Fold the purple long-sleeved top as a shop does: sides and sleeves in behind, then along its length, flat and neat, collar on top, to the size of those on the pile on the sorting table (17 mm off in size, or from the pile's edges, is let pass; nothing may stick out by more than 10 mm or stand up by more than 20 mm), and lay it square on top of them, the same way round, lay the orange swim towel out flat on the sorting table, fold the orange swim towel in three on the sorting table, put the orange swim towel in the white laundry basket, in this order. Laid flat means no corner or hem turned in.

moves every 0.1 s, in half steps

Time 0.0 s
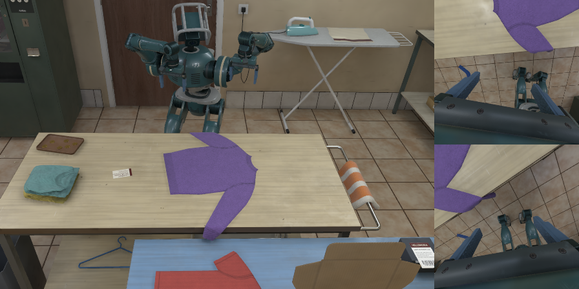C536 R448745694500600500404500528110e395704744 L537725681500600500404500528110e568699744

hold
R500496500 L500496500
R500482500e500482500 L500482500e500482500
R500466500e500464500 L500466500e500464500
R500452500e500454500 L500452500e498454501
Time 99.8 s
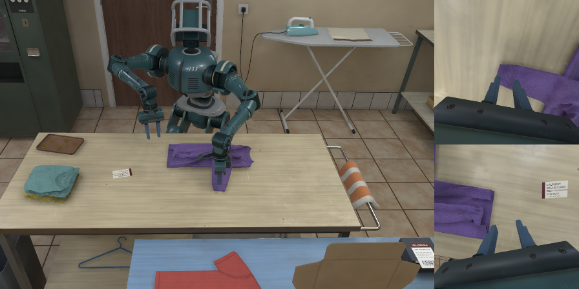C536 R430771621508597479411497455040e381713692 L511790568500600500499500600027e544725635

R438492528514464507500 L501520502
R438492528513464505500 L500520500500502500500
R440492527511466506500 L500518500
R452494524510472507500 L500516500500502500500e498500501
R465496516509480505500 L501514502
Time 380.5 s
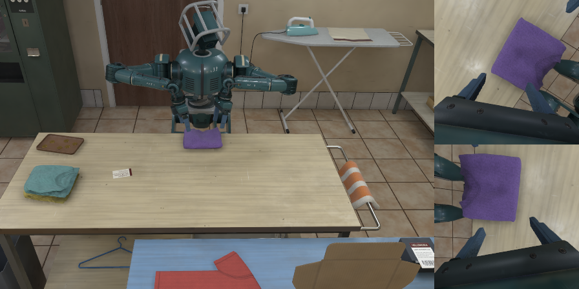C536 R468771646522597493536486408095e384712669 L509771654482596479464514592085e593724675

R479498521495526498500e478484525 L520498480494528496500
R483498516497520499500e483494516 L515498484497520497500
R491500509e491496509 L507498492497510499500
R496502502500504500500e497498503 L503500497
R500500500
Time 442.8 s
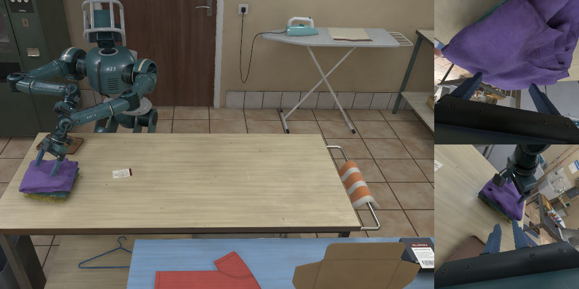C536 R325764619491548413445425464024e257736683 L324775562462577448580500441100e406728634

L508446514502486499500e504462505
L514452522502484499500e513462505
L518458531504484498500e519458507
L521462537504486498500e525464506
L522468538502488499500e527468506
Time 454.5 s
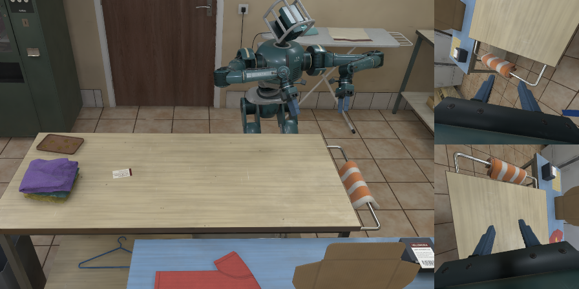C536 R604756656532575442514436425050e512723688 L666756667492575434485564575050e726721753

B495519505
B496518505
B496516505
B497515505
B497513504
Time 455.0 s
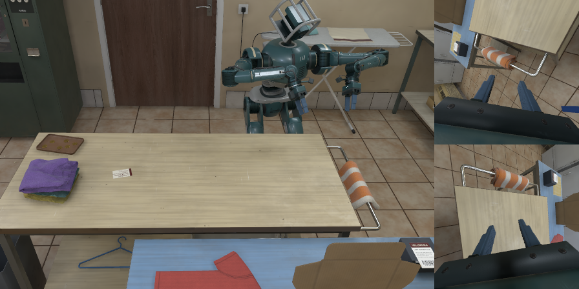C536 R616756660533575443516436425050e522723690 L677756673493575434484564575050e735721760

B497512503
B497510503
B498509503
B499507502
B499506501
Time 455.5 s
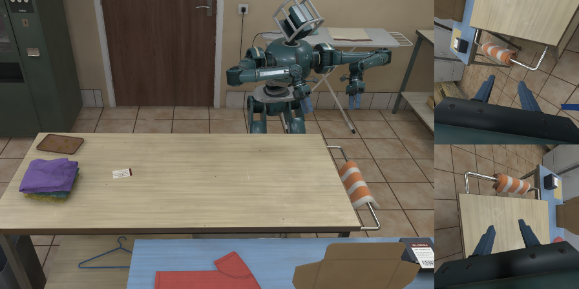C536 R622756662534575443516436425050e528723691 L683756675493575434483564575050e740721763

B499504501
hold
B500501501
hold
hold
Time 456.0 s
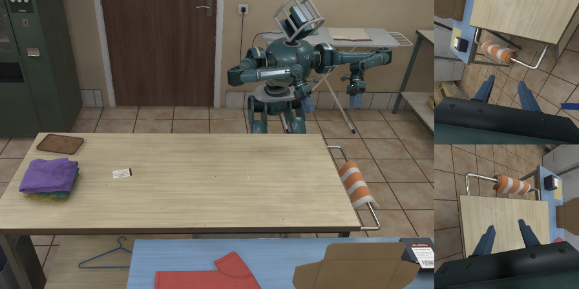C536 R623756663534575443516436425050e530723691 L684756676494575434483564575050e741721764

hold
hold
L507512497497500503480
L516526493493500510500
L526544488489498514500
L532554483486498517500
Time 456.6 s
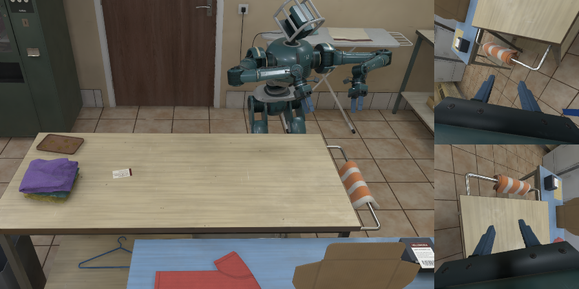C536 R623756663534575443516436425050e530723691 L687761674490571431479566572050e743725768

L533560481485498520500
L532562479483498521500
L527562477483498521500
L521562478483498521500
L514564478483498521500
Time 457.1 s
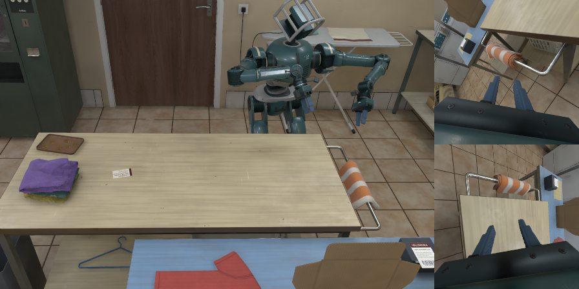C536 R623756663534575443516436425050e530723691 L694777669479558421465571561030e745735775

L510566478483498521500
L505566476485498520500
L502566475484498518500
L500566476484498518500
L500566476486498517500
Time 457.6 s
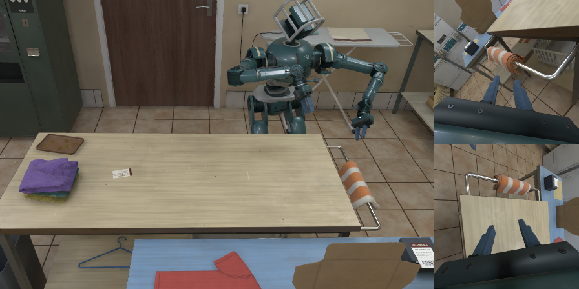C536 R623756663534575443516436425050e530723691 L695795663471542414451571550030e744750773

L500564476486498517500
L502566475486498517500
L503568477486498517500
L503566477486498517500
L503556481489496514500
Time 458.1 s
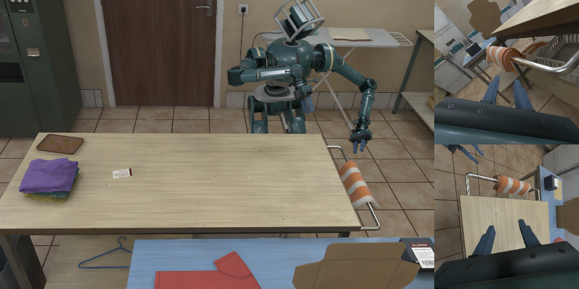C536 R623756663534575443516436425050e530723691 L695812656467526409440568541030e734776775

L502540486492496510500
L501520493
hold
L500498500500500500500
hold
L499500498501500502494
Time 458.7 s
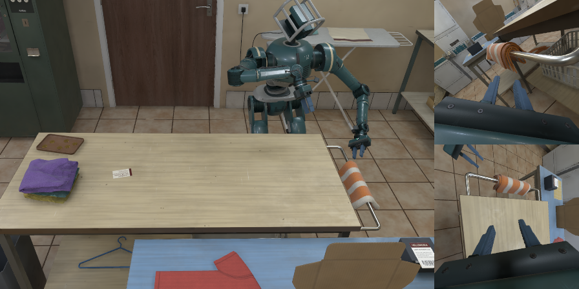C536 R623756663534575443516436425050e530723691 L696818655467521408436567538030e729784775

L497504497498496505500
L493508499496494511500
L488514497497490519500
L488514492495486524500
L484518490494482527500
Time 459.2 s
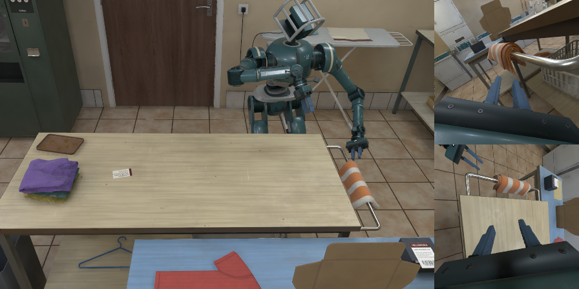C536 R623756663534575443516436425050e530723691 L693820653471515405425559532024e721793777

L484520490493482527500
L483520488493484527500
L484522485494484527500
L484520483494482527500
L482520484494482527500
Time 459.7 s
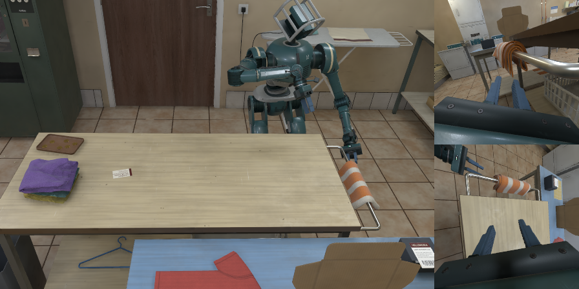C536 R623756663534575443516436425050e530723691 L689825650484504401409539516024e701806777

L481522482494484527500
L482522480494484527500
L480522474494484527500
L481522471494484527500
L484518474495486522500
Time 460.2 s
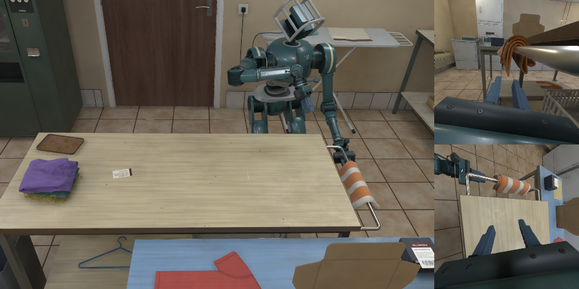C536 R623756663534575443516436425050e530723691 L684831644499496400401516501024e680811770

L487514482497490517500
L491508491
hold
hold
hold
L500500491
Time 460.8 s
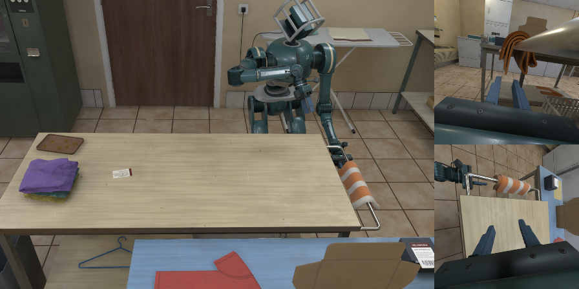C536 R623756663534575443516436425050e530723691 L683833641504495400400509496024e674811767

L501498478
L501496464
L502496455
L500496452
L501496453
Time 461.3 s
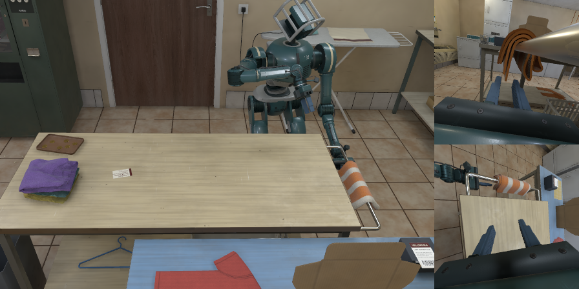C536 R623756663534575443516436425050e530723691 L683832632503495400400509496024e674807756

L502498462
L503498472
L500498485
hold
hold
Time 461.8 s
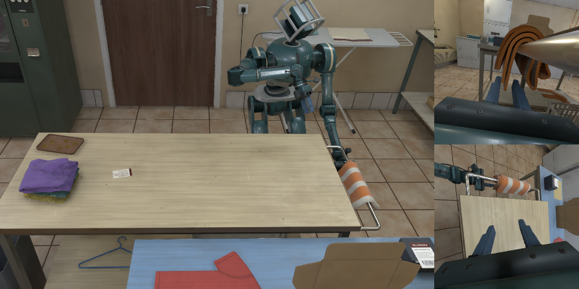C536 R623756663534575443516436425050e530723691 L683831626504495400400509496024e674803749

hold
L500502500500500500476
hold
L500500500
hold
hold
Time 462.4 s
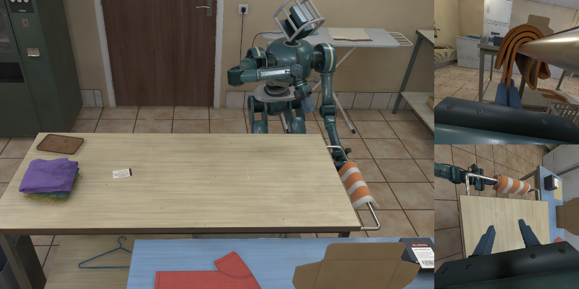C536 R623756663534575443516436425050e530723691 L683832626504495400400509496003e674803749

hold
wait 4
R497500499 L505498502499500494500
R497500499499498498500 L512498501498500486500
R495502498498498496500 L517496503496500477500
R492502497498498496500 L521492504496500471500
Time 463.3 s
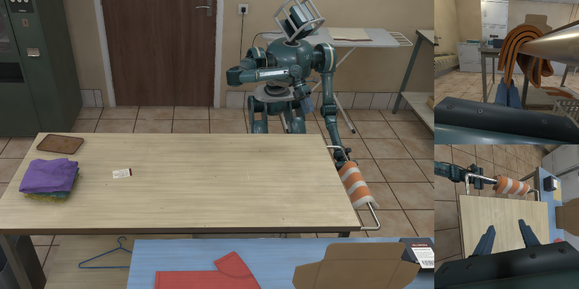C536 R622756662535574443516435426050e528724692 L685831626503493400402518496003e676803748

R490502498498498496500 L524490505495500469500
R490502498500496496500 L523488503494500468500
R490504498500496496500 L519488503496500467500
R488502497498498496500 L519488503496500467500
R488502497498498496500 L517486503496500467500
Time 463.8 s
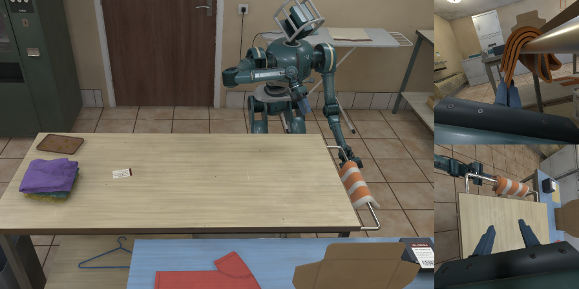C536 R619757662540572443516434427050e523726694 L691828627500488401413548494003e680803749

R489502496498496495500 L514484502496502467500
R488504497498496495500 L512486503497502469500
R488502499498496495500 L512484501495502469500
R488502497499496494500 L510482502494502468500
R487502495499496494500 L510478502496502467500
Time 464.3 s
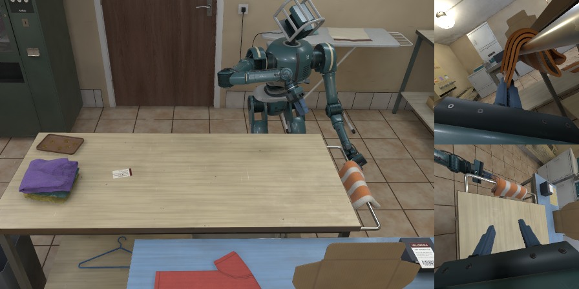C536 R616758661545569444515432428050e517729697 L694824628494485401430571493003e684802749

R485504496498496495500 L510478502496502467500
R486504498498496495500 L509476500497504469500
R485504496498496495500 L509474500497504469500
R485504496499496494500 L509470500496502467500
R485504496499496494500 L507470501494502468500
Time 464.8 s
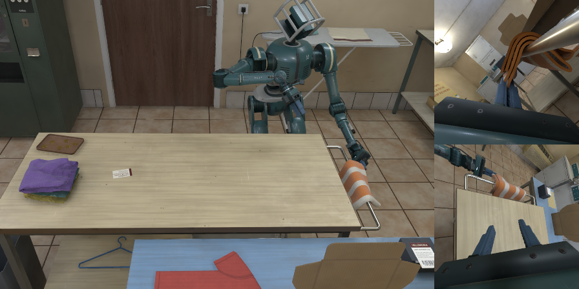C536 R612759660551565444514430430050e511732701 L696817628487484402454588492003e689802751

R485502496498496495500 L505470502494502468500
R485504496498496495500 L505468502497502469500
R483504497498496495500 L503470501497502469500
R485504496499496494500 L503470501496504467500
R485502496499496494500 L503468501496504467500
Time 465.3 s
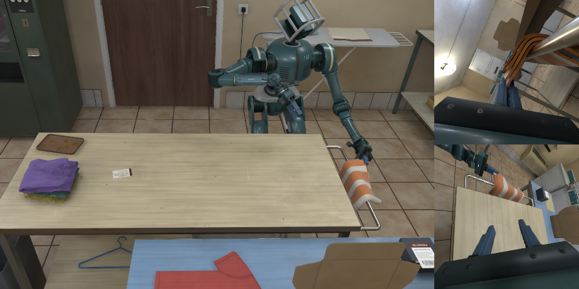C536 R608760659557562445512428432050e505734705 L697809628480485403481598489003e695801753

R485502496498496495500 L501466502494504468500
R486502498498496495500 L497466499493506470500
R485504496498496495500 L495466498493506470500
R487504495 L494468501492506468500
R487504495500498496500 L492468501490508469500
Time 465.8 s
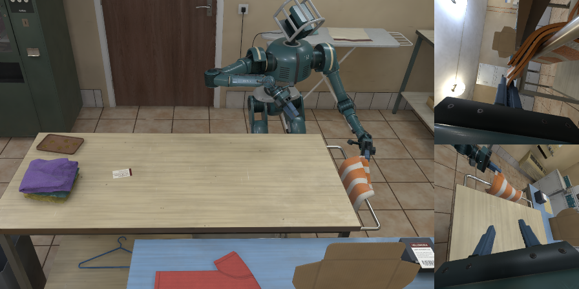C536 R604760658561558446512426434050e500736710 L696800628471486405508598483003e702798754

R487502495499496494500 L491466500490508469500
R485502496498496495500 L488464499492508468500
R486502498498496495500 L487464499492506468500
R487504499498496495500 L488464499491506471500
R486504498499496494500 L488460499491508471500
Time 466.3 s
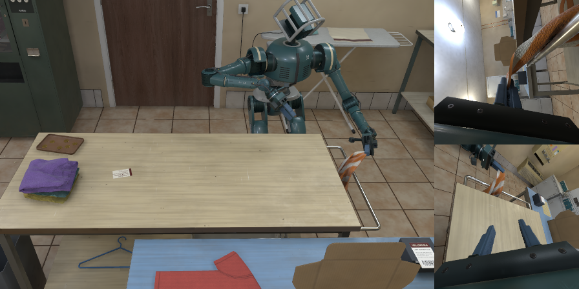C536 R600761657566554447510424435050e496737715 L693791628461489409533591475003e708794753

R488502497499496494500 L487458499492508468500
R487502495498496495500 L485460500492508468500
R488504497498496495500 L485458500490506469500
R488502497 L485456500490506469500
R488502497498498496500 L485452500491508471500
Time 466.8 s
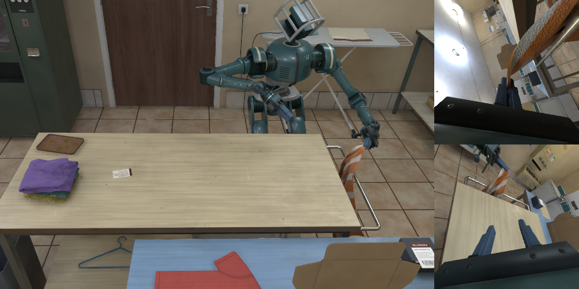C536 R597762656570550448508423437050e493738719 L689780628453494412555576465003e715787751

R488502497498496495500 L485452500491510471500
R486504498499496494500 L481448502491512471500
R485504496500496496500 L477442504491514471500
R486504498498496496500 L478438505490516474500
R486504498498496496500 L476436506490516474500
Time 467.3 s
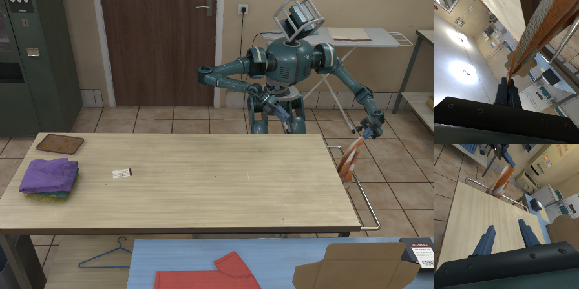C536 R594763655573547450507422438050e490738723 L685767628443500418566559454003e722776748

R486504498500498496500 L472432506490516474500
R488502497499498494500 L472428506490516474500
R488502497498496495500 L473428508490516474500
R488502497498496496500 L472424511489516472500
R488500499498498496500 L472424511489516472500
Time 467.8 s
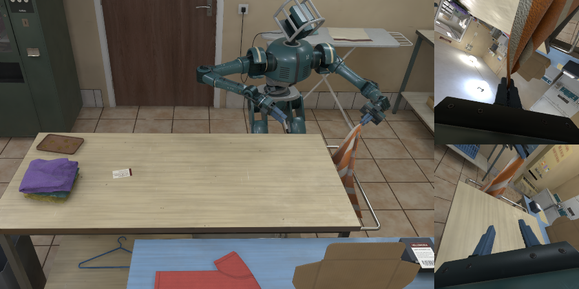C536 R590763655577543452505421439050e489739726 L677747631432509427570535438003e726763742

R490500498498498495500 L474424512490516474500
R493502499 L478426510493516475500
R495502498498498496500 L480430509495514478500
L487456506496510486500
L495484502
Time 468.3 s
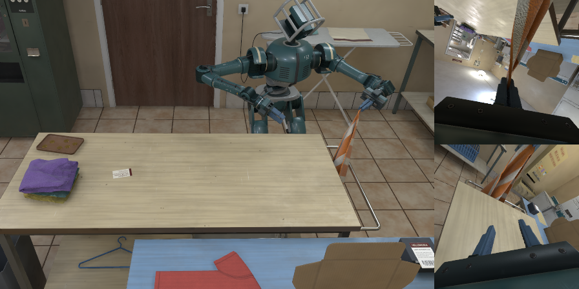C536 R588764654579539452504420440050e488739728 L672731633426519435568519429003e725750736

hold
hold
hold
hold
R498500501500498500500 L493468508498504495500
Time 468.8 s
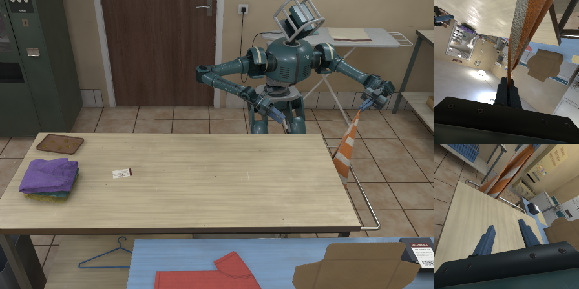C536 R588764654579539452504420440050e488739728 L672731633426518435568520429003e725750736

L486436513498508490500
R496500500 L481418515499510487500
R496500500501500497500 L481422517499510487500
R495502498 L482422519497508488500
L483422521497508488500
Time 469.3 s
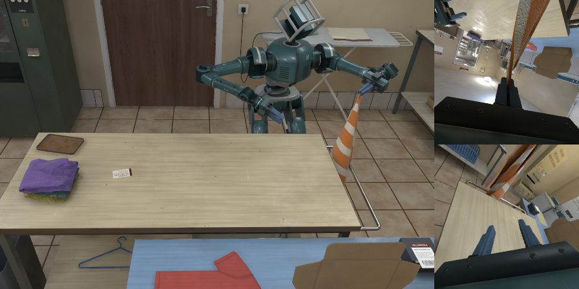C536 R587764654579539453503420440050e487739729 L668711637424526441563511423003e723738732

R497500499500498500500 L483424521499510487500
R497500499 L486424522499510487500
R497500499499500498500 L487424524498510490500
R498500501499500498500 L487422525498510490500
L486422526500510489500
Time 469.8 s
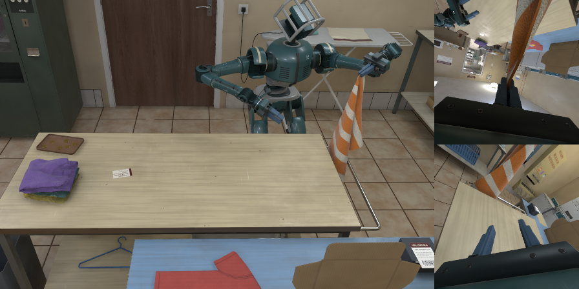C536 R587764654580538454503420440050e487739729 L664691643422533447557504418003e717722729

L487426524499508487500
L489440520498506490500
R500500500499498498500 L494456516498504495500
L497478508499502498500
R499500498500500500500
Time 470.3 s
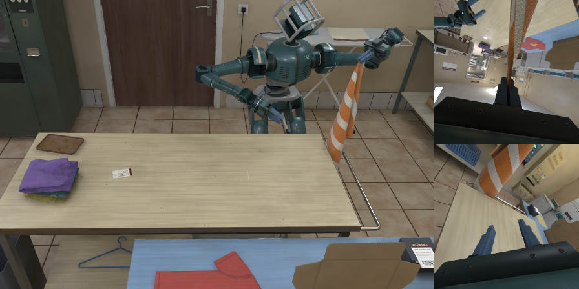C536 R587764654581537454503420440050e487740729 L662679647422537450554500416003e711710728

hold
hold
hold
hold
hold
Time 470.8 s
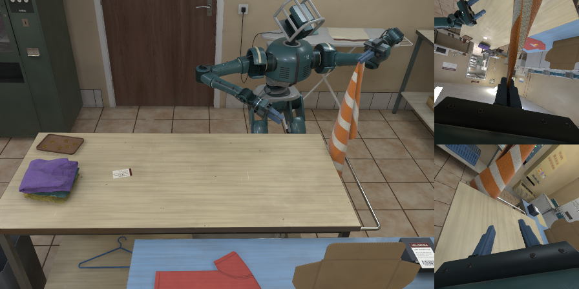C536 R587764654581538454503420440050e487740729 L662679647422537450554500416003e711710728

hold
hold
hold
hold
hold
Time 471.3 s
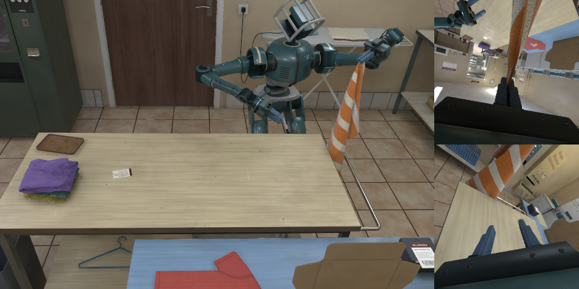C536 R587764654581538454503420440050e487740729 L662679647422537450554500416003e711710728

hold
hold
hold
hold
hold
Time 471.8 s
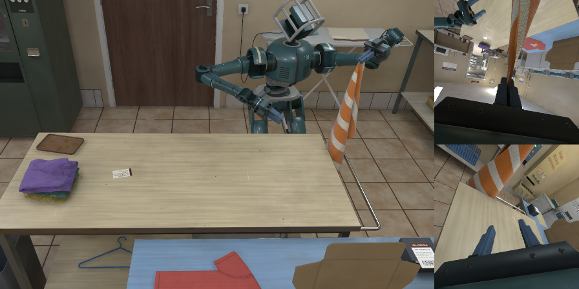C536 R587764654581538454503420440050e487740729 L662679647422537450554500416003e711710728

hold
hold
hold
hold
hold
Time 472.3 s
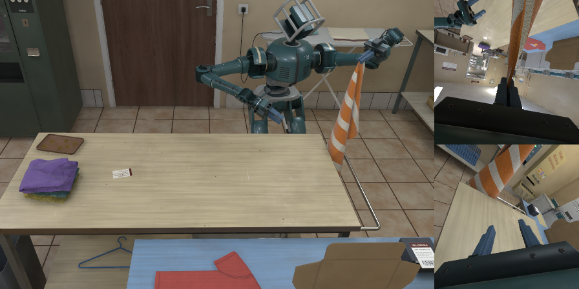C536 R587764654581538454503420440050e487740729 L662679647422537450554500416003e711710728

hold
hold
hold
hold
hold
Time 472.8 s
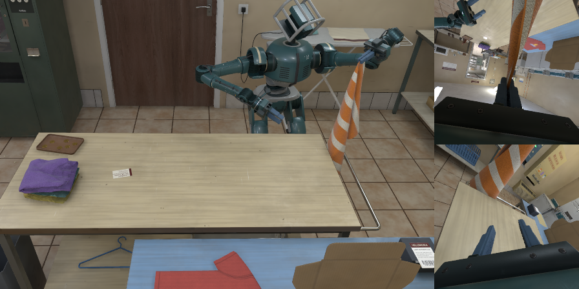C536 R587764654581538454503420440050e487740729 L662679647422537450554500416003e711710728

hold
hold
hold
hold
hold
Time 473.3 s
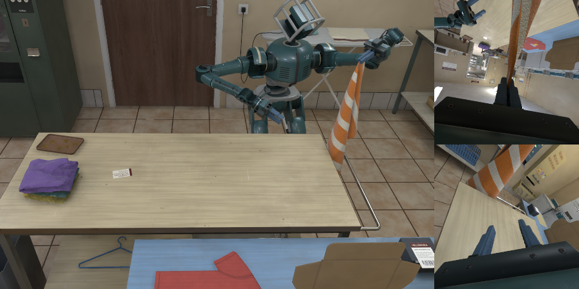C536 R587764654581538454503420440050e487740729 L662679647422537450554500416003e711710728

hold
hold
hold
hold
hold
hold
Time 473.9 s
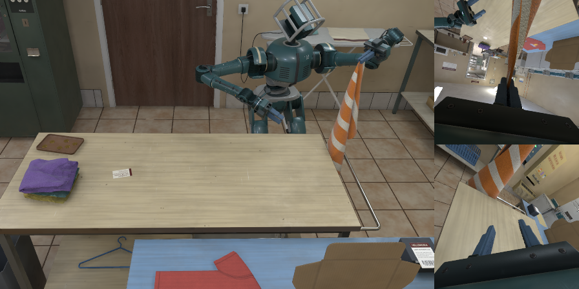C536 R587764654581538454503420440050e487740729 L662679647422537450554500416003e711710728

hold
hold
hold
hold
hold
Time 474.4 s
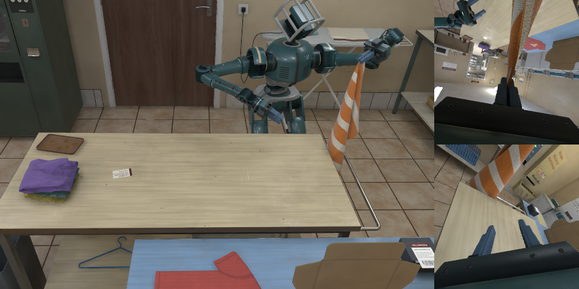C536 R587764654581538454503420440050e487740729 L662679647422537450554500416003e711710728

hold
hold
hold
R500494500e498492501 L500494500
R500482500e500478500 L500482500e497482497
R500468500e500466500 L501468502e497468497
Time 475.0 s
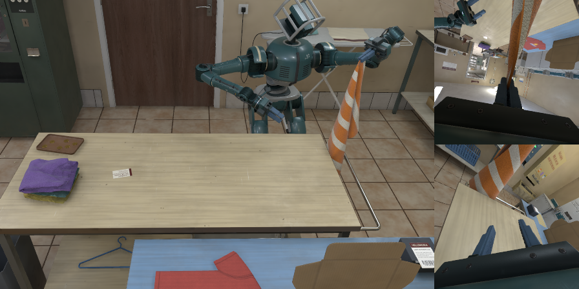C536 R587761654581537454503420440050e487738729 L662677647421537450554500416003e710709728

R499458503e498462501 L501456502e493458499
R499454503e499464503 L500452500e490454498
R500460500e500466500 L498458501e495458498
R500466500e500466500 L500466500e500464500
R502470499e500468500 L502472499e502470499
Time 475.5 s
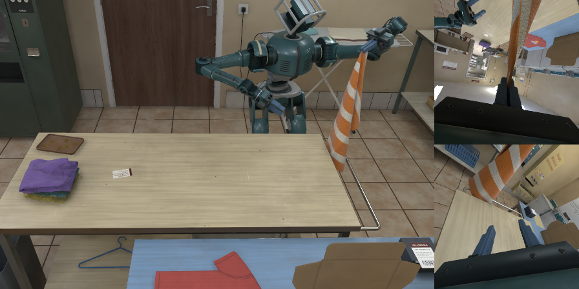C536 R587752654581538454503420440050e487728729 L662667647422537450554500416003e709698728

R500468500e500470500 L502468499e499468498
R500470500e500470500 L500468500e501468497
R500464500e500464500 L498464501e499464498
R500466500e500464500 L500466500e502466499
R500462500e500464500 L500462500e500462500
